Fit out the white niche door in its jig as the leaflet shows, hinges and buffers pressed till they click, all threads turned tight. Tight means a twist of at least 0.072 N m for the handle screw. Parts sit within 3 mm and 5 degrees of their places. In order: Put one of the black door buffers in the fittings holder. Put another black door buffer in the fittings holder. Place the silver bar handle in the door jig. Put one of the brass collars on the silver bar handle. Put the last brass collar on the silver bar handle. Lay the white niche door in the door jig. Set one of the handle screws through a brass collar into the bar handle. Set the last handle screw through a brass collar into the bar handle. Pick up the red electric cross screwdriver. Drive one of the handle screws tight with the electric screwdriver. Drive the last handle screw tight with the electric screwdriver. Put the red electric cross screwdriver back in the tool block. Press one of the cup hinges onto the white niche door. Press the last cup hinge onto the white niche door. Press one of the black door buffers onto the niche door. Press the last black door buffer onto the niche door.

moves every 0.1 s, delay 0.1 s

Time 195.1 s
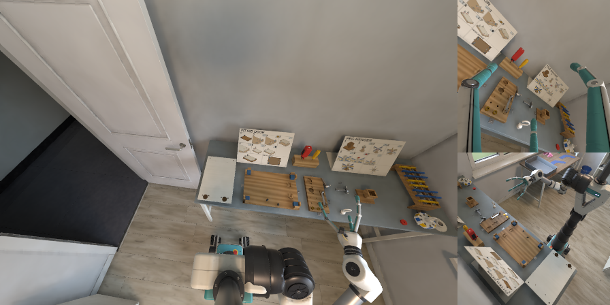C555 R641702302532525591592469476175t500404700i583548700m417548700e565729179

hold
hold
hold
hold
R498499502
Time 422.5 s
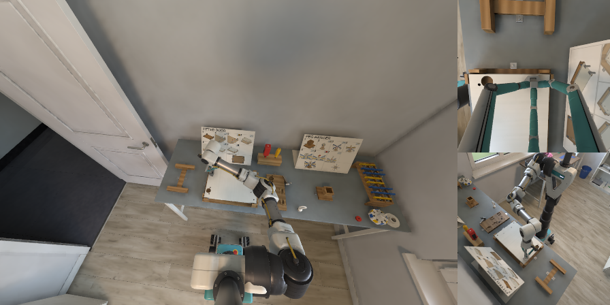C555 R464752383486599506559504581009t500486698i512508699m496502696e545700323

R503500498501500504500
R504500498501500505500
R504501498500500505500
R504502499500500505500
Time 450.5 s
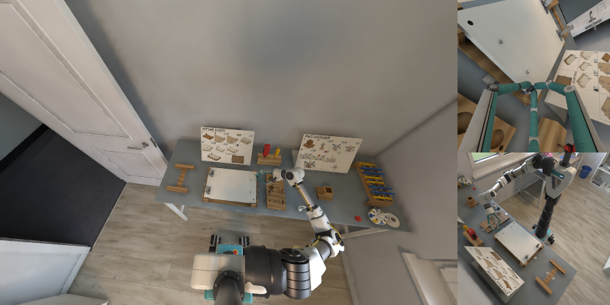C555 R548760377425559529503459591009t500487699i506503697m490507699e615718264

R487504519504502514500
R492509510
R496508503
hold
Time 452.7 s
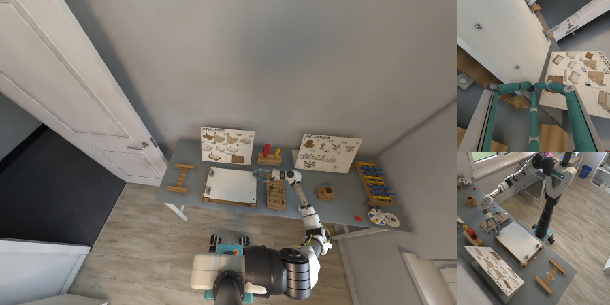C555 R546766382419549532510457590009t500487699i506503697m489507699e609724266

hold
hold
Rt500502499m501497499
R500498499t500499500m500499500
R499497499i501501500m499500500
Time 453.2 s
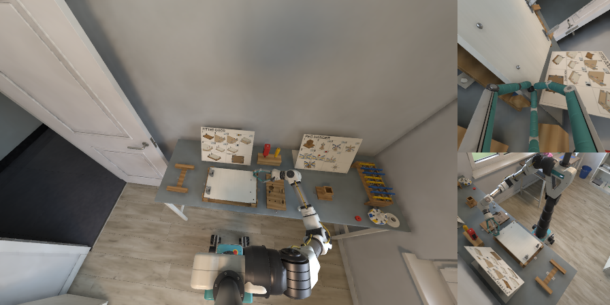C555 R546766382419549532510457590009t500487699i506503697m490507699e609724266

R499497499t500498500i502501500m498501500
R499497499t500498500i503502500m498501500
Rt500498500m498501500
Ri504502501m498501500
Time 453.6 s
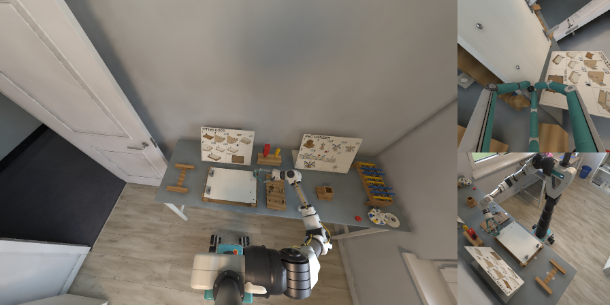C555 R546766382419549532510457590014t500484699i508505697m487508700e609723266

Ri504502501
Ri504502501m499500500
Ri503502501
R499496499
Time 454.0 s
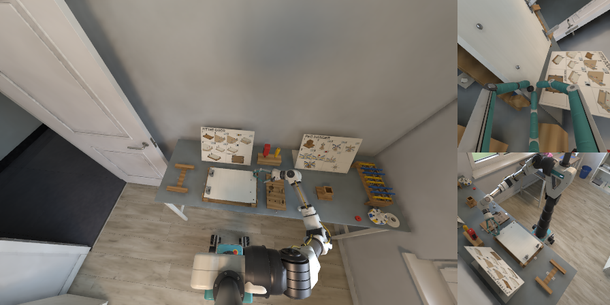C555 R546765382419549532510457590019t500483699i512507698m486509700e609723266

R498492499500500499500i502501501
R498489500499499495500
R497489500498497490500
R495488501497495484500
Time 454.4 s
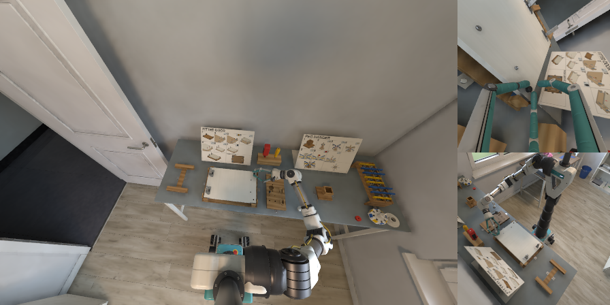C555 R546764382420551531508457590021t500483699i514508699m486509700e610722267

R494487502496493478500
R492488502495492473500t500504500i496497500m504497500
R493490502494491469500
R493493502494490467500t500504500i496497500m504497500
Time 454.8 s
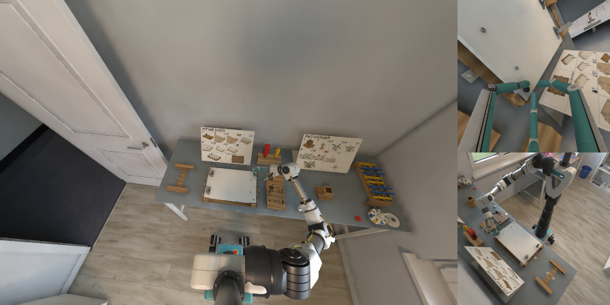C555 R545762382433571522490462592016t500486699i513507700m488507700e611715277

R493494502493490466500t500504500i496498500m504498500
R493496502493490466500t500501500i498499499m502499499
R494496502494490466500t500505498i492496497m508495497
R494497501494491468500t500501500i499500500m501499500
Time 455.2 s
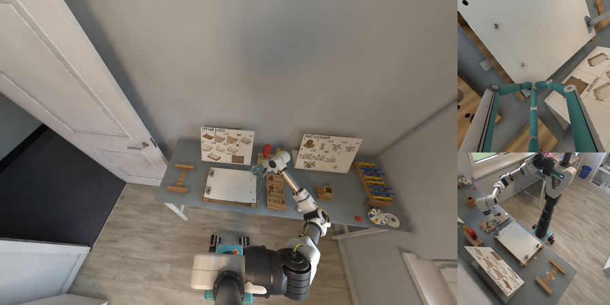C555 R545762382463592510467477592006t500489699i508504699m492505699e605709292

R494498501495492472500t500504499i495497499m505497499
R495498500496494478500t500510497i487493495m513493495
R496499500497495483500t500500501i502501501m498502501
R498500499498497489500m497502501
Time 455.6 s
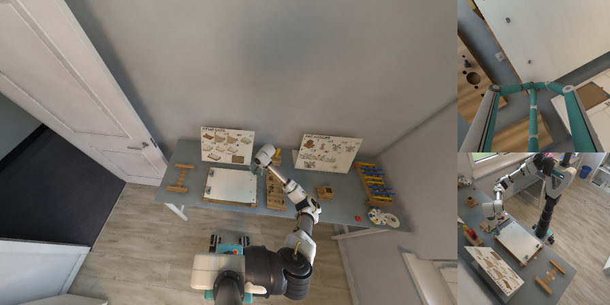C555 R546762382492600502455495589000t500494698i505502698m495502698e597706303

R498503499t500498501
R499506499
R499508499500500499500
R499509499
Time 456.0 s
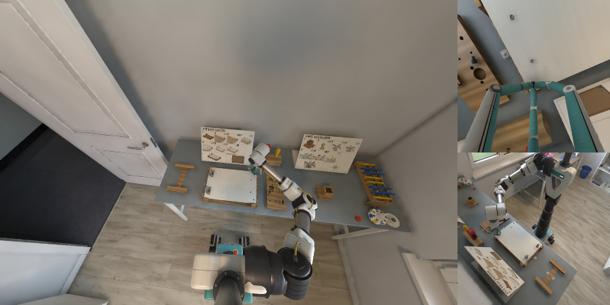C555 R546764381499600500453499588004t500491699i508504699m493504699e595706304

R499510499
R499511498
R499514499
R499515499i498500500m502499500
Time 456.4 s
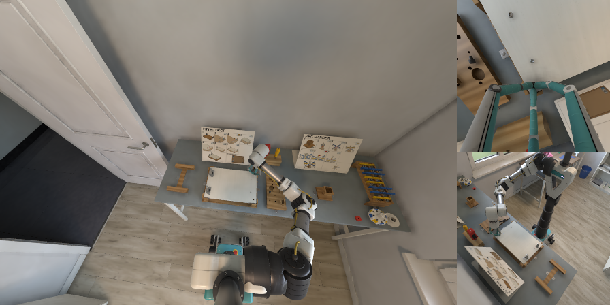C555 R547765383500600501453499588004t500491699i508504699m493504699e595706305

Rt500506498i492496497m508496497
hold
hold
Rt500506499i491495497m508495497
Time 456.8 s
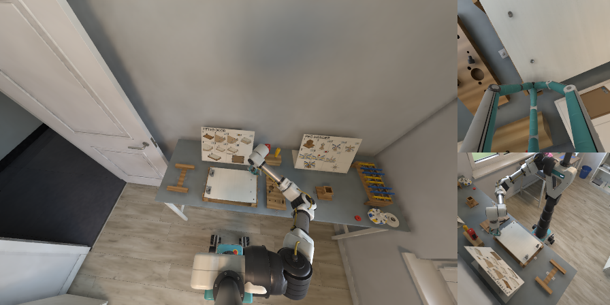C555 R547765384500600501453499588002t500492698i507503698m494503698e595706306

Rt500507499i489495497m510495497
R499512498t500508498i489494496m510494496
R499506498t500505499i492496498m507496498
R499498498t500498501i500501500m499501500
R499488499t500492502i507504501m493504501
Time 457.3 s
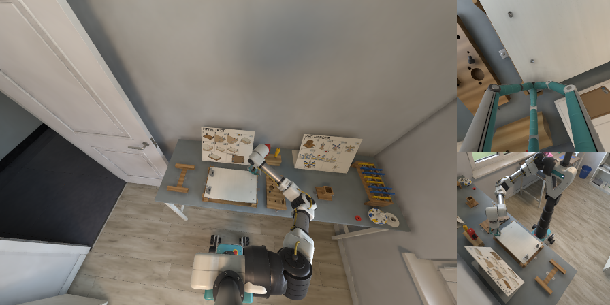C555 R547765383500600501453499588003t500492698i507504698m494504698e595706306

R499479498t500494502i505504501m494504501
R501475495505504501500t500489501i509505501m491506501
R504479490511508502500t500494500m494503501
R508489485517514503500t500497500i504502500m496502500
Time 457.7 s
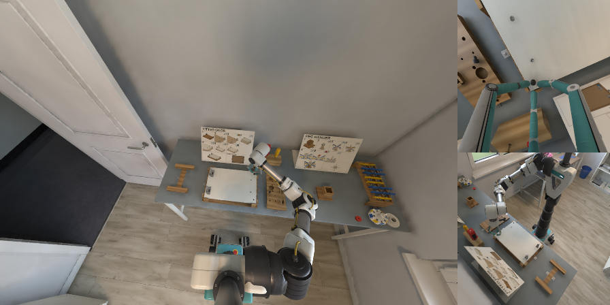C555 R547759381499600505456495590025t500480700i516509699m484509700e598705302

R510497481523519504500
R512501478528524506500
R513503475532527507500
R514503473532530509500
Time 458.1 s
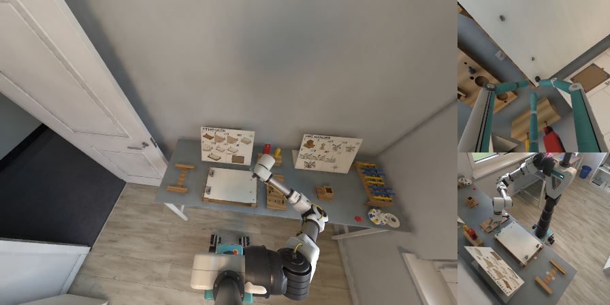C555 R551759377499594534481466592026t500481700i517510699m483510699e609712284

R515504471531532511500
R517503470527534515500
R519504470523536519500
R521503470516537522500
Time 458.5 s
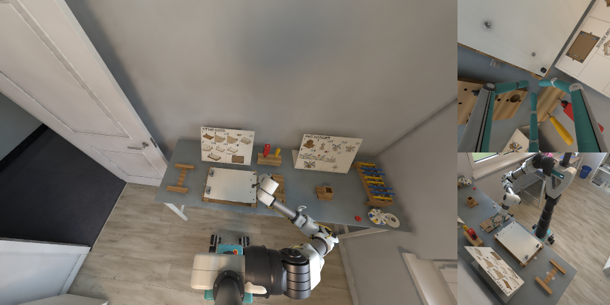C555 R557759369504579562522439576026t500481700i517510699m483510699e614721260

R522503471509539523500e496517450
R523502472501539524500e492515466
R522502474493539524500e490513482
R522501477485538523500
